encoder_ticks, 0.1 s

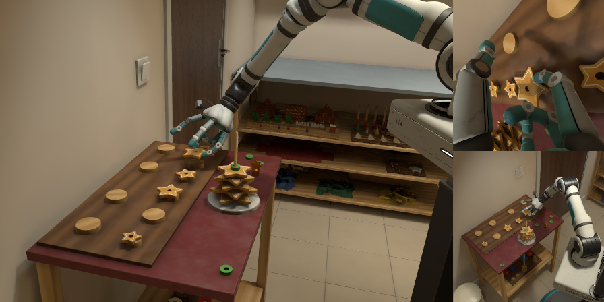R joints 53 62 78 -121 -49 -88, 582 -419 69, 58 29 -76, -81 25 -53, 80, tips 0 -93 146, 29 -11 150, -12 -17 93, -19 23 149, -86 -28 147. Torso joints 793. Base. Camera 684 790 566, -14 -91 -38, -99 14 4
2649,2759,2937,671,1494,1046,80,0,-93,146,29,-11,150,-12,-17,93,-19,23,149,-86,-28,147,793,0,0,2048

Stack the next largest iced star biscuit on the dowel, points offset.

2648,2737,2960,677,1502,1050,65,0,-93,146,17,-4,146,-12,-17,93,-10,14,145,-85,-28,147,793,0,0,2048
